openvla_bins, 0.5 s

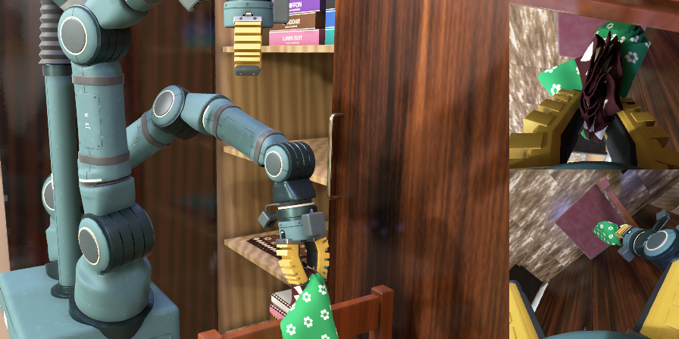R -8 -138 808, 0 98 20, 2 -20 98, 87. L 89 181 957, 15 99 -6, 87 -10 48, 9. Camera 1441, 0 -98 -20

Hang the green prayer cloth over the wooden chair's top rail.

128 128 128 128 128 128 254 98 143 184 131 128 131 24
